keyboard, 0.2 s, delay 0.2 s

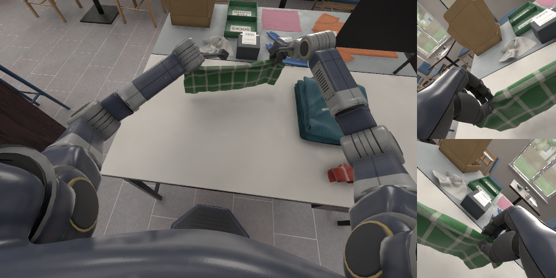R 263 477 608, -3 97 24, -11 -24 96, 0, tips 15 42 123, 21 56 125, 4 55 124, -13 52 122, -28 53 109. L -55 479 572, -2 97 24, 11 24 -96, 0, tips 14 -40 123, 21 -55 126, 4 -56 125, -13 -50 122, -27 -52 109. Base. Head 8 62. Camera 1461, 0 88 47, 100 0 0

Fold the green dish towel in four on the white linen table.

L> x1
